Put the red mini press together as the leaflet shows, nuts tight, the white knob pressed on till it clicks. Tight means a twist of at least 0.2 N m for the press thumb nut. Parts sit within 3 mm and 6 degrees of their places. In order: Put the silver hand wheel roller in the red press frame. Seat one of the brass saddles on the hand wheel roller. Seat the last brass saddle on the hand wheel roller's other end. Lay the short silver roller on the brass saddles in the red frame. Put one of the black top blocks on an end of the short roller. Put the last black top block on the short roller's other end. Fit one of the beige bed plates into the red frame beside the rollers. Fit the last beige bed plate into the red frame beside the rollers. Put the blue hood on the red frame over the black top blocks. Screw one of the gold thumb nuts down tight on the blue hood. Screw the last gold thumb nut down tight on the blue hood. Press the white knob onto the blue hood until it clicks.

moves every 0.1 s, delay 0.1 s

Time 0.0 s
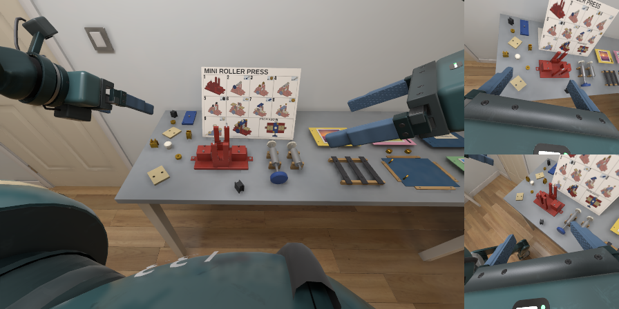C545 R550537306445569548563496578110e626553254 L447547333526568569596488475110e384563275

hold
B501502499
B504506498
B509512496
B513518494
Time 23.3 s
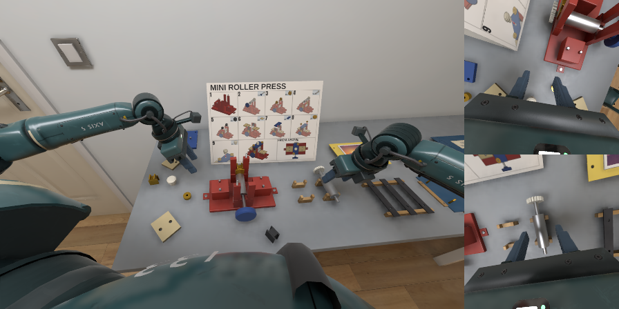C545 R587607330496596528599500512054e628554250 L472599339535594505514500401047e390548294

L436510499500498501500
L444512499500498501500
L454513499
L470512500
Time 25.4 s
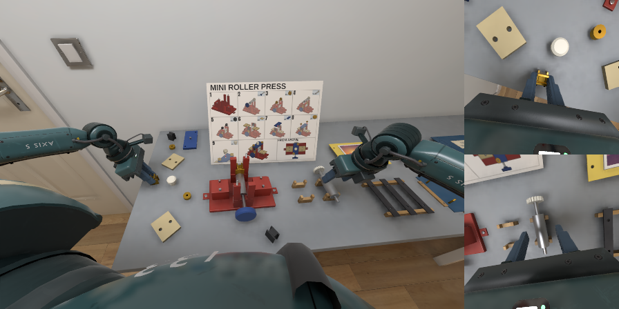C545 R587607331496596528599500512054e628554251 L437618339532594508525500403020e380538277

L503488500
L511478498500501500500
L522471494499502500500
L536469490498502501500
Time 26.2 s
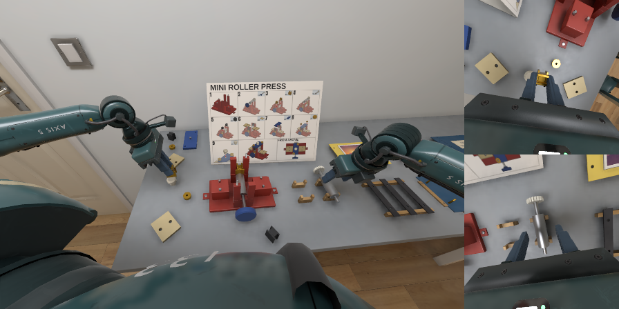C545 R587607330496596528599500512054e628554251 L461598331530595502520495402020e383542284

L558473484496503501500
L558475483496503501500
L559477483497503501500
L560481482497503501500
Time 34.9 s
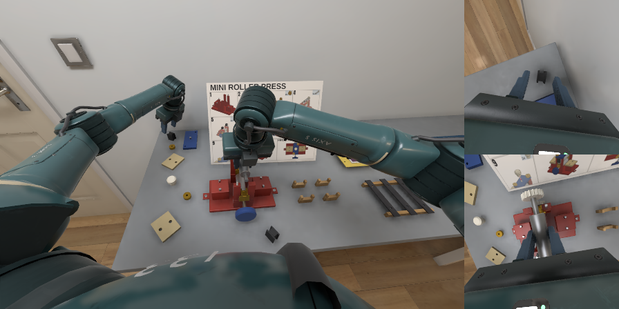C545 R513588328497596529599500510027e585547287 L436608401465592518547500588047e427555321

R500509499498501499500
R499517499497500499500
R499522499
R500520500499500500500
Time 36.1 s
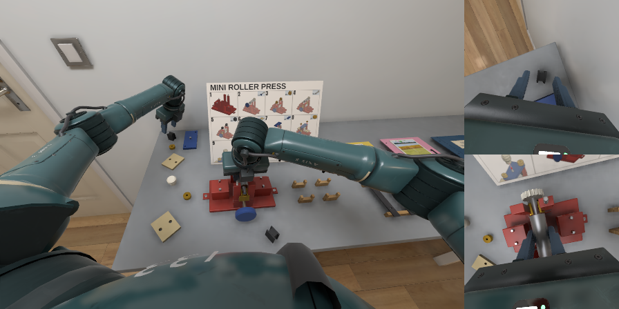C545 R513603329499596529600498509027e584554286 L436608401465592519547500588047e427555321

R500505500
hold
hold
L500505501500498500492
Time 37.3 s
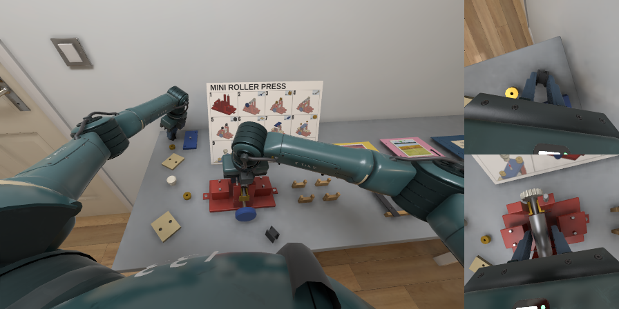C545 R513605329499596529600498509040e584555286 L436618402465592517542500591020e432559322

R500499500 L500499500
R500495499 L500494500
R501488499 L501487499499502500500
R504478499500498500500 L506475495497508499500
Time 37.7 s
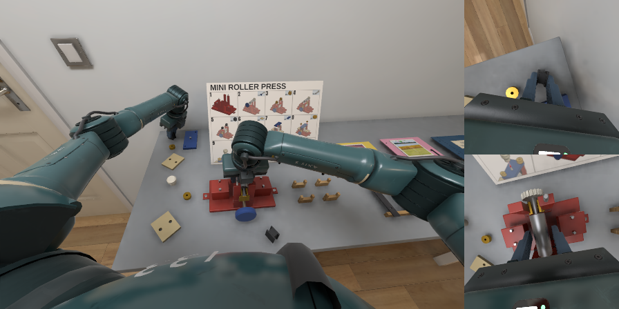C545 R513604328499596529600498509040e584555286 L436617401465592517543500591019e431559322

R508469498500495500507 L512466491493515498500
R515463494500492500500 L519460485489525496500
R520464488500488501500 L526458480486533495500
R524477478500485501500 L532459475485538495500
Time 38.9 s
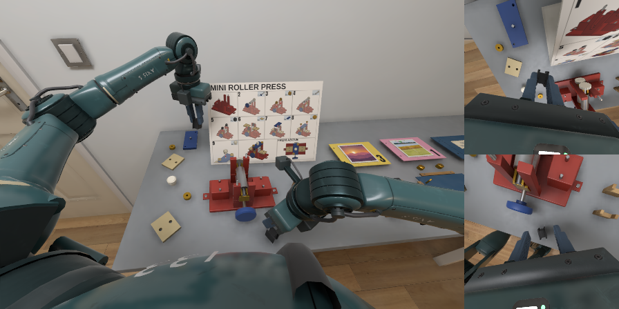C545 R533604296483596524581500559047e615557267 L478578367506600502590495456019e420546320

R503511492 L549500461500541488500
R501505497 L549504461502541487500
L548507462503540486500
L541510467504534488500
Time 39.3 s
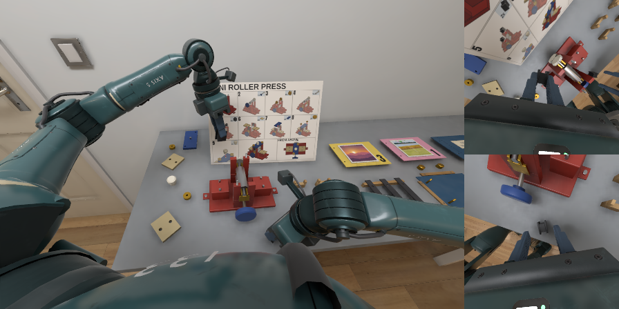C545 R534608292483596523580500560047e617560263 L499579350523597495545485412019e423549321

L532512474504527490500
L519511484502517494500
L509508493501507497500
L503505498500502498500
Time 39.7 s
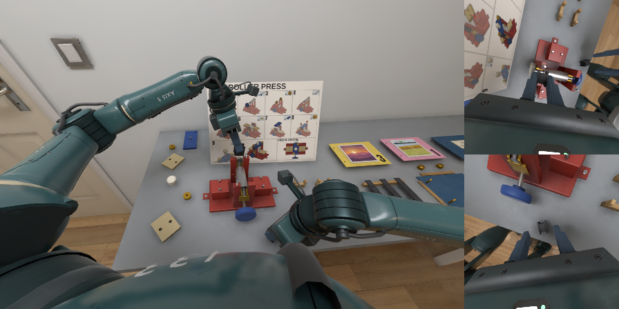C545 R534608292483596523580500560047e617560263 L511583340532594490510486402019e426554321

hold
L500500500500500500500
hold
L500500500
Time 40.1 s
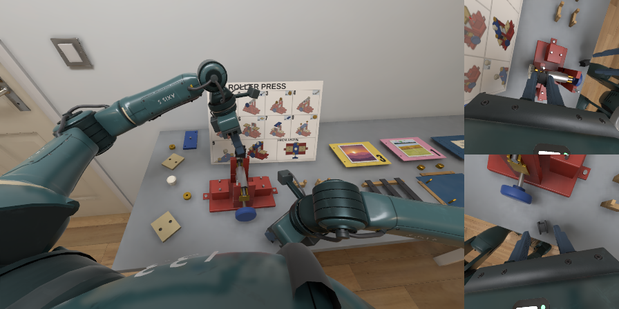C545 R534608292483596523580500560047e617560263 L511584340533594490509486401019e426555321

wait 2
L500501501
L499503501
L499505501499501499500
L500505500
L500505500500500500500
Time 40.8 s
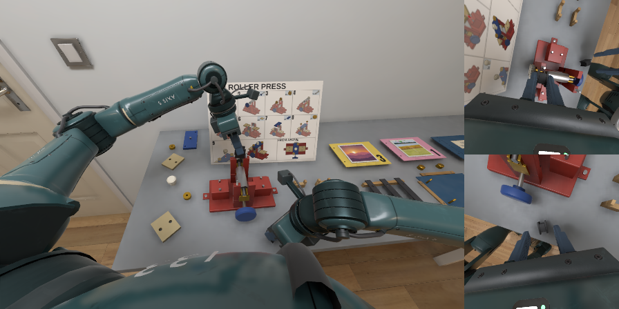C545 R534608292483596523580500560047e617560263 L511585340533594489508485401019e426556321

L500506500
L500500500500500500500
hold
hold
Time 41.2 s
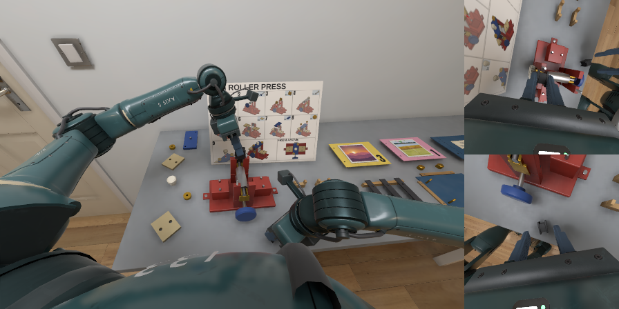C545 R534608292483596523580500560047e617560263 L511586340534593489508485401019e426556320

hold
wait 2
L502500498
L504500497
hold
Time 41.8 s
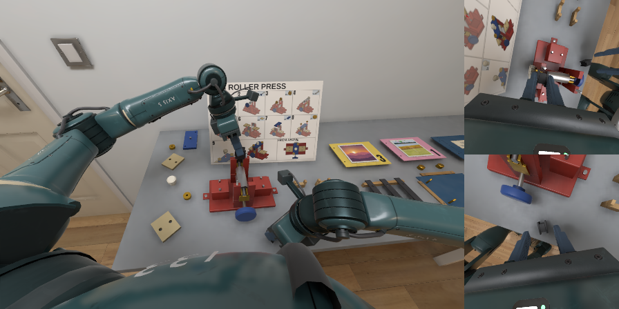C545 R534608292483596523580500560047e617560263 L511586340534594489508485401019e426556320

L502501498500500499500
L501503498503500498500
L501505497506500496500
L500505497508500495500
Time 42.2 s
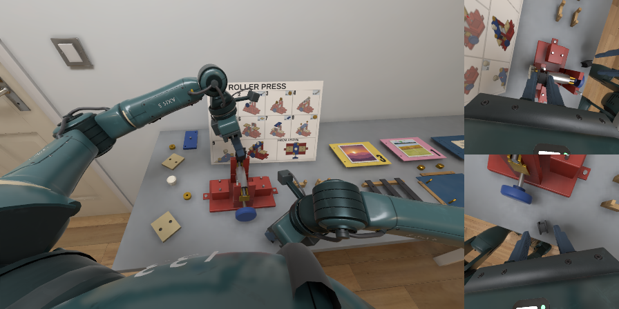C545 R534608292483596523580500560047e617560263 L512586340534594492509488401019e425556320

L500504498509500494500
L500502498506500496500
hold
hold
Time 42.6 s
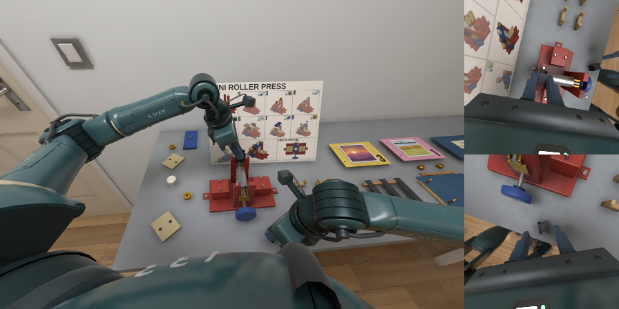C545 R534608292483596523580500560047e617560263 L511588339540591504510500400019e420558317

R500506501500500500492 L501505500
R499512502500499500500 L501510499
R499518502 L501515499
R500521502 L501516499
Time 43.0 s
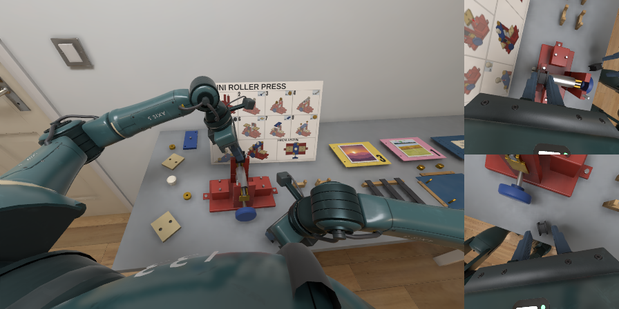C545 R534611293483596523580500560039e617561263 L511590339540591504510500400019e420559317

R500517501 L501512499
R500511500500500500461 L501507499499500500512
R500505500
hold
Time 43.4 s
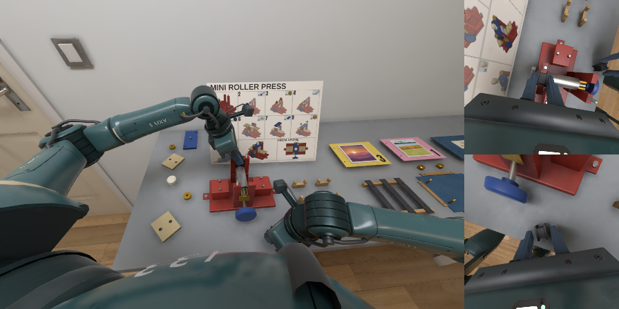C545 R534618293483596523580500560030e616565262 L511594339541591504510500400020e419561316

R500500500
R500499500 L499499500
R500494500500499500500 L498495500
R499487501501498500500 L496490501500499500500
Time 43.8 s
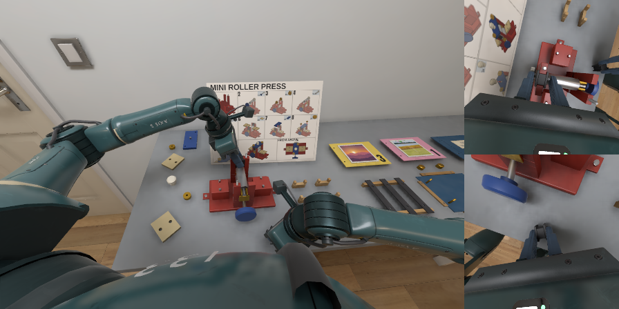C545 R534618293482596523580500560019e616565262 L511595339540591503510499400031e419561316

R495476505501492499500 L487487505500496500500
R491465510501483497500 L477488509500491500540
R485456517501473495500 L462496515500485501540
R479452523503465494500 L451506518500480502540
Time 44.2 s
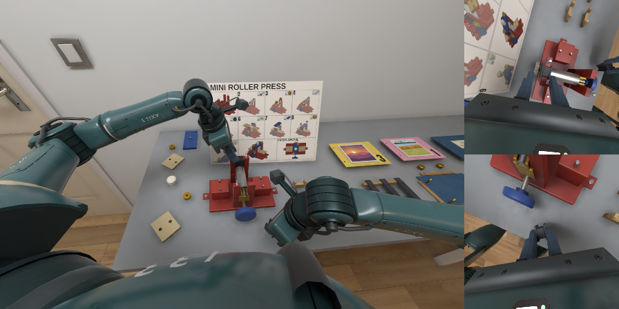C545 R532608296481596522571498571019e615559266 L506590341540591506517499401036e415558315

R475453528504461494500 L445512521500477501539
R474458530504460495500 L443515522499476501500
R476470528504465496500 L442517522499475502500
R480484524505472497500 L443518522500475502500
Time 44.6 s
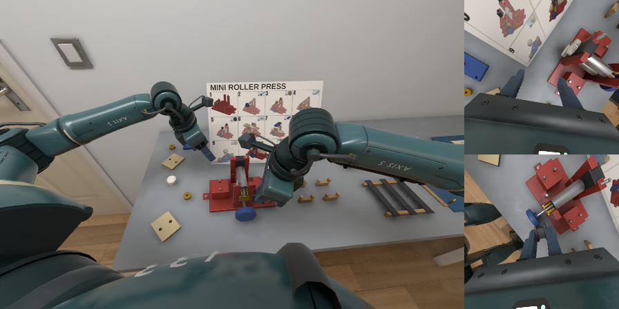C545 R521588307479597514521491597019e604545278 L483595350534592518548499412072e400555304

R487496515503482499500 L443520522500475501500
R493503507502492500500 L444521521499476501500
R498504503501497500500 L452520517499480502500
L462520513499484501500
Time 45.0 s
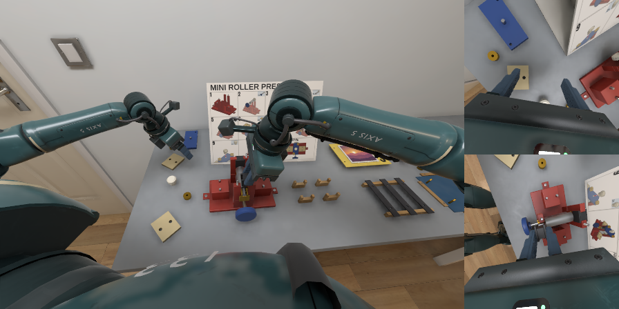C545 R515584314478597512492486599019e597542282 L458603359524593528577499437084e390551293

R500501500 L476516508500490501500
R500501500 L488511504500495501500
hold
L500502500
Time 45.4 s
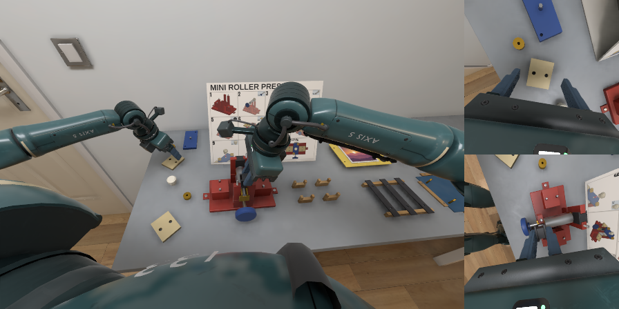C545 R515585314478597512491486599019e597543282 L447610363518594530587500450084e388550290

hold
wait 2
R500501500
R499503501500500499500
R498505501500500498500
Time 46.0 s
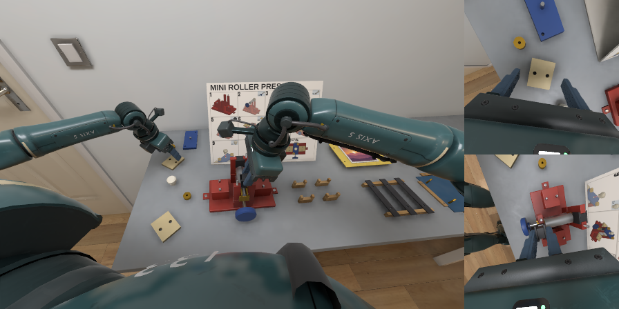C545 R515585314478597512491486599019e597543282 L446611363518594530587500451084e388550291

R499505501
R500504500
R500505500
R500500500
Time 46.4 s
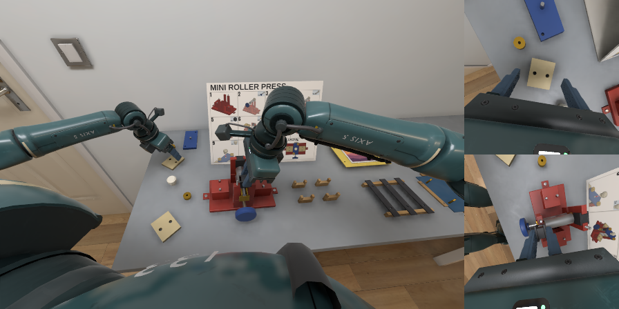C545 R514587315480597512491486599019e596543283 L446611363518594530587500451084e388550291

hold
hold
hold
hold
hold
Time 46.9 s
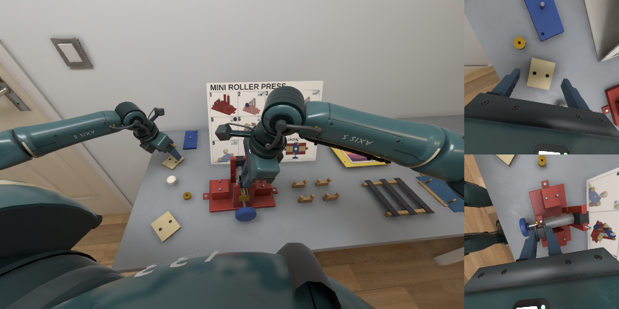C545 R514587315480597512491486599019e596543283 L446610363518594530587500451084e388550291

R498499501
R496500502
R497501502
R499502502500500501500
R499503502497500503500
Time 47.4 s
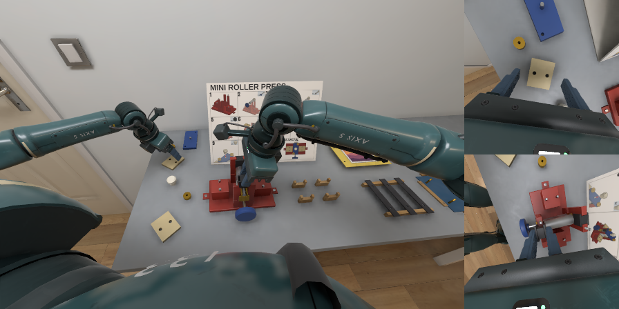C545 R514587315480597511491487599019e595543284 L446610363518594530587500451084e388550291

R500504503494500504500
R500505503492500505500
R501505503491500505500
R501503502494500504500
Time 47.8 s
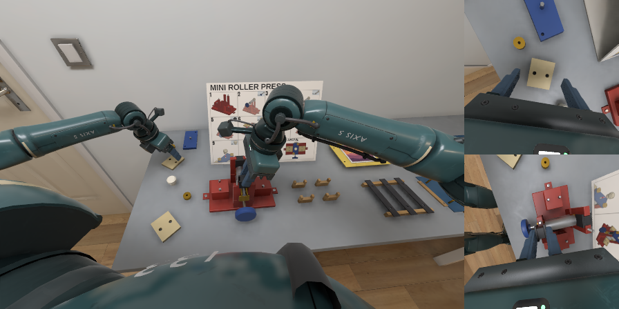C545 R514588315475597502491495599019e595546283 L446610363518594530587500451084e388550291

hold
hold
hold
R500505501 L501506501500500500492
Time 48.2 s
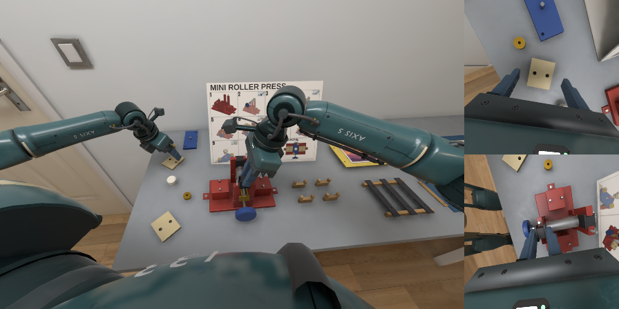C545 R514589316472596497490501600019e595547283 L446610363518594530587500451084e388550291

R500510501 L501513501
R500514501 L501520501501500500500
R500515501 L501522501
R500512501 L501519500
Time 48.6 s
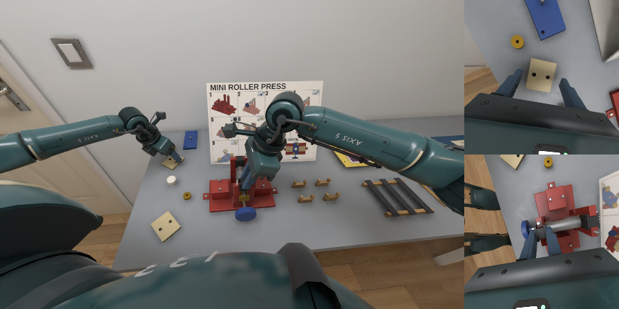C545 R514593316472596497490501600019e595549282 L447615364518594531587500451076e389552291

R500507501500500500512 L501512500500500500460
L499506500500500500460
R500502500 L499502501500500500460
L499500501500499500460
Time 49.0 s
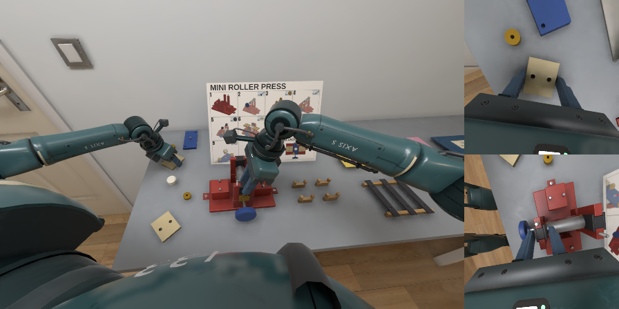C545 R514596316472596497490501600031e595551282 L447621364518593531587500451058e389554291

R500499500 L500500500500500500490
R501494500 L500496500500500500490
R504489500 L502490499500501500490
R514486500501503500500 L508482495500504500500
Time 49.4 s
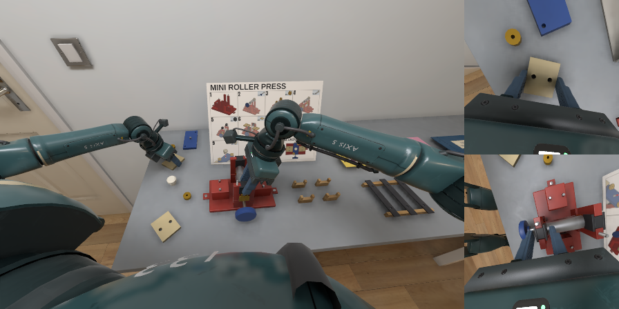C545 R514595316472596497490501600031e596550282 L447621364518593531587500451057e389554291

R526486499500506501515 L515478488500508500500
R541493499500510502500 L526477480500515500500
R553501500500513502500 L536479473500520500500
R560507500500514502500 L543482468499523500500
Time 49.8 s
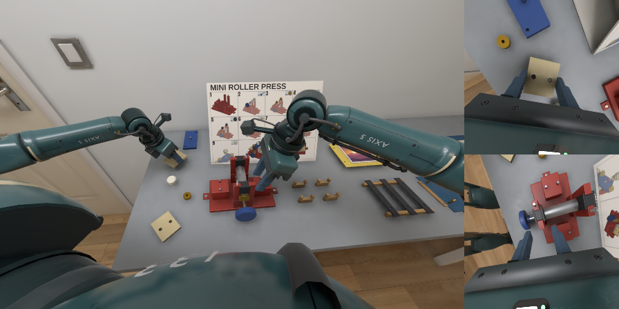C545 R526590316470596500499500600044e605549277 L453612359521593529580500440057e389552291

R561511499500514502500 L546483465499525500500
R558513499501514502500 L547485463500526500500
R553514500501513501500 L547487463500526499500
R540512500500510501500 L545489464499526499500
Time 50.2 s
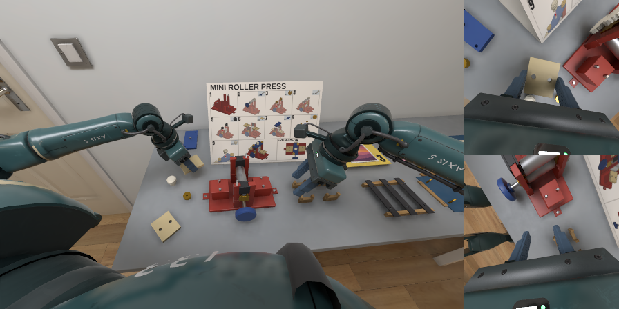C545 R552594316468594508521499598046e623551259 L473605343530593519552501415057e392554295

R525508500500507501500 L543491465499525500500e522511521
R512504500 L536495470500520500500e522509519
L527500478500515500500e517508514
L516503487499509500500
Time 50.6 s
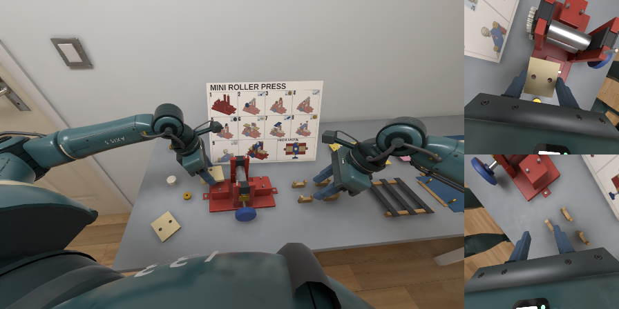C545 R564598315468594512532499595046e628553250 L489601330535593508522500402057e401559303

L507504494500504500500
L503503498
L501502499
hold
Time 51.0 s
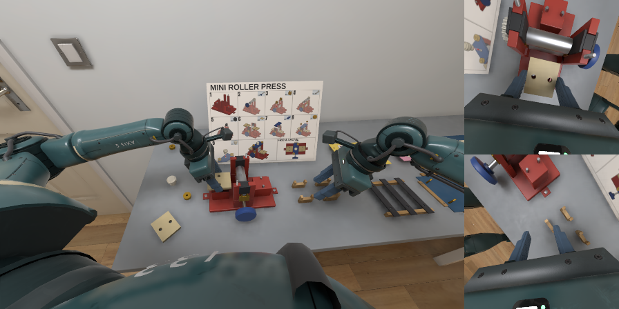C545 R564598315468594512532499595046e628552250 L496602325535594504510501401057e404561306

hold
hold
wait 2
L500502501499501500500
L500504501
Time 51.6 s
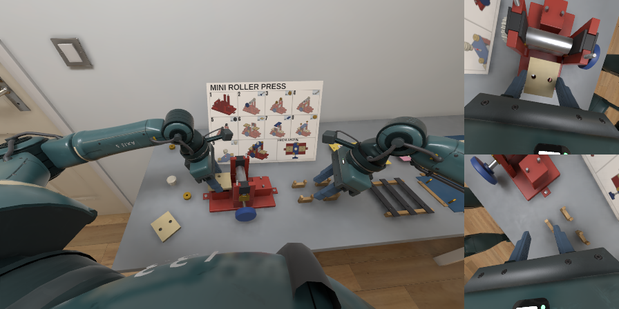C545 R564598315468594511532499595046e628552250 L496602325535594504510500401057e404561306

L500507501
L500508501500500499500
L500508500
L499508500
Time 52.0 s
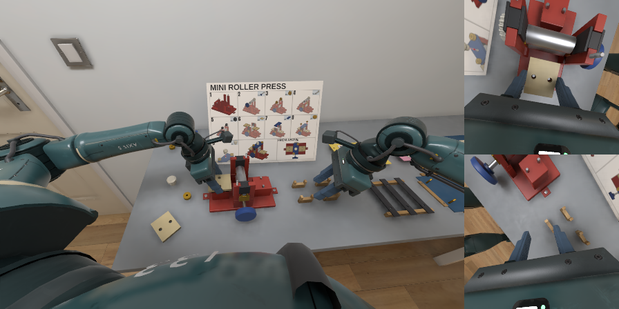C545 R564598315468594511532499595046e628552250 L496605325536593503509499400057e404562305

L500506500
L500504500
hold
hold
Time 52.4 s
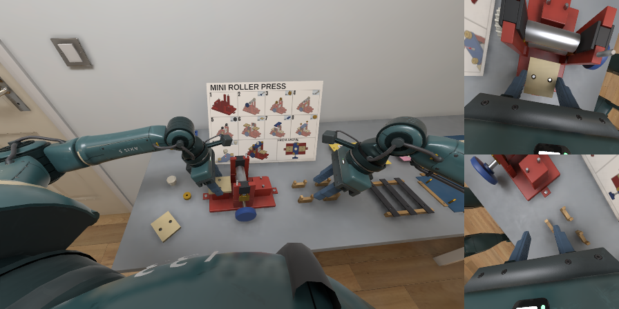C545 R564598315468594512532499595046e628552250 L496608325536593503509500400057e404563305

L500501500499500500512
hold
hold
hold
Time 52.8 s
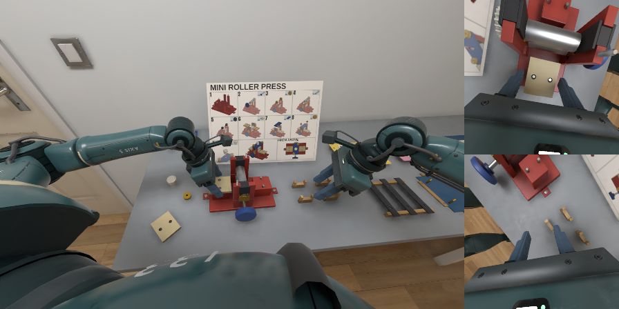C545 R564598315468594511532499595046e628552250 L496608325536593502509499400069e404563305

L500497500
L499492500
L497486500500500501515
L496480499500499501500
L496479498500499501500
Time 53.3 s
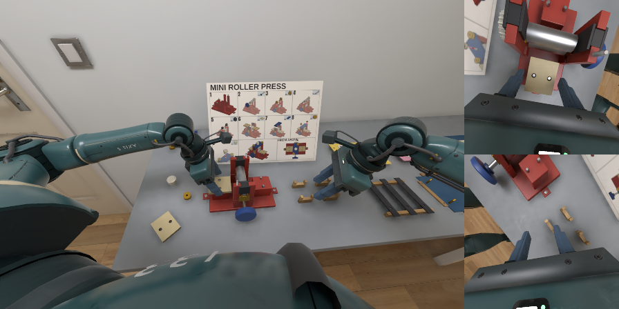C545 R564598315468594511532499595046e628552250 L495605325536593502509499400073e403561305

L496484499501499501500
L497490499501499501500
hold
hold
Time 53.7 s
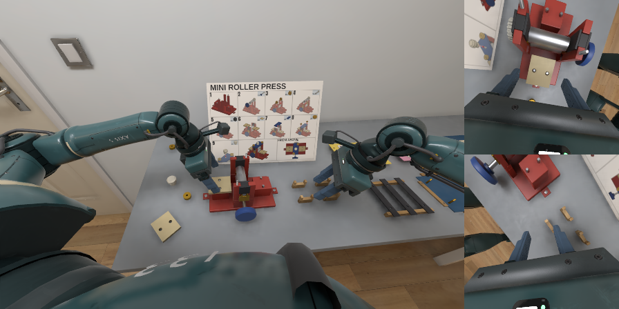C545 R564598315468594511532499595046e628552250 L493598324534594504511500401084e403559305

hold
R500498500 L500498500
R500493500e500491501 L500493500e501492501
R500485500e500483501 L500485500e501485501
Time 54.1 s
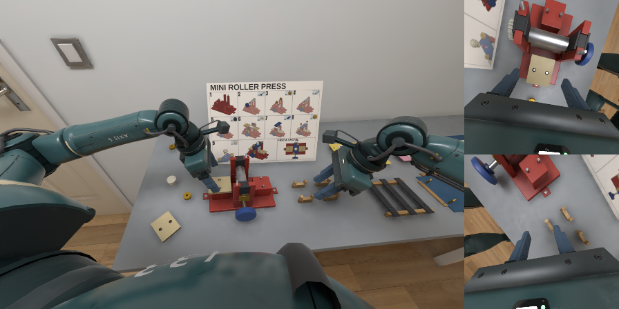C545 R564598315468594511532499595046e628553250 L493597324534594504511500401084e403559306

R500478500e500480501 L500478500e501481501
R500478500e500481501 L500478500e501481501
R500482500e500483500 L500482500e501483501
R500485500e500485500 L500485500e501485500
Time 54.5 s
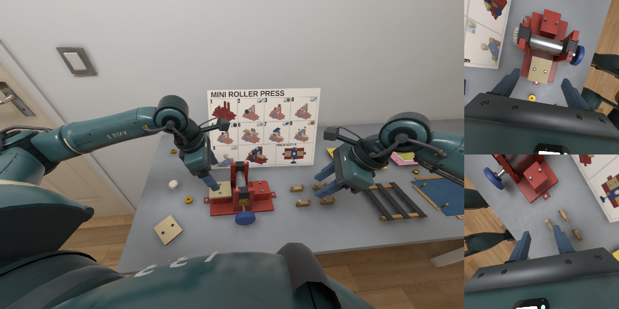C545 R564596316468594512532499595046e629552250 L493595324534594504511500401084e403558306

R500485500e499485500 L500485500e501484500
R500484500e500483500 L500484500e501483500
R500483500e500483500 L500483500e500483500
R500484500e500483500 L500483500e500483500
